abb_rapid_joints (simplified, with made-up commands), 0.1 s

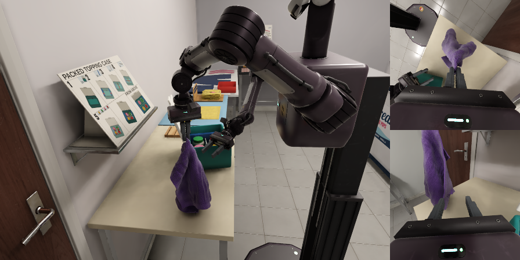R joints 63 73 -124 122 29 6 -129, 410 -107 181, 58 76 -27, 80 -61 0, 52. L joints 131 18 -121 100 -66 34 105, 474 62 348, 1 -1 -100, 90 43 0, 4. Torso joints 819. Base. Camera 309 811 736, 15 -89 -43, -99 -15 -5
T_ROB_R: MoveAbsJ [63.0,72.9,-123.8,121.9,29.4,5.6,-128.6], v10, fine, tool0;
T_ROB_R: g_MoveTo 51.6;
T_ROB_L: MoveAbsJ [130.6,17.6,-120.7,100.2,-66.1,34.3,105.2], v10, fine, tool0;
T_ROB_L: g_MoveTo 3.9;
Set_torso [818.7];
Set_base [0.0,0.0,0.0];

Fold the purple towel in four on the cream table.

T_ROB_R: MoveAbsJ [56.1,65.2,-123.0,122.6,38.6,-4.0,-133.1], v400, fine, tool0;
T_ROB_L: MoveAbsJ [130.4,17.6,-120.7,100.3,-66.0,34.1,105.5], v30, fine, tool0;
T_ROB_L: g_MoveTo 0.5;
Set_torso [817.8];
